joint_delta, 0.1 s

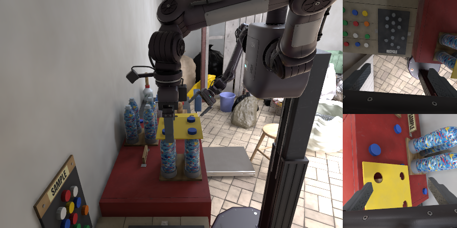R joints 65 102 -135 123 25 6 -19, 334 -310 1030, 72 41 -56, 62 -1 79, 106. L joints -18 136 12 96 -71 41 116, 455 428 1309, 0 0 -100, 0 -100 0, 110. Torso joints 930. Base. Camera 423 964 1602, 5 -90 -43, -100 -3 -4

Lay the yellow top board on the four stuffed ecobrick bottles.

R366378441365803593457500 L501501500500499501499500 T499 B500500500
